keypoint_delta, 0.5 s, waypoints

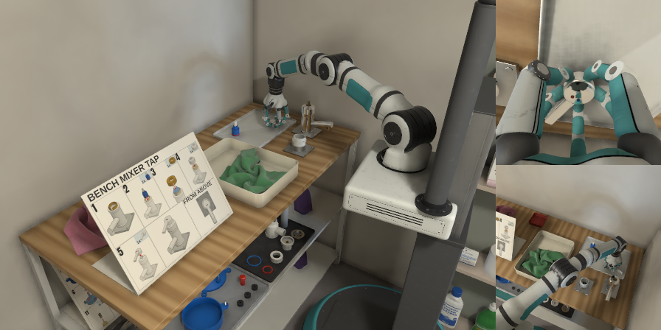R 115 845 1729, -1 100 3, -30 -3 95, 37, tips 0 -25 146, 25 -8 146, 15 22 146, -16 22 146, -24 -8 145. Base. Camera 871, 0 53 85, 100 1 0

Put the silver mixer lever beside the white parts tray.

R500507500495500513503501486t500508496i488504494m493489494r507490494l512504494 B500500500
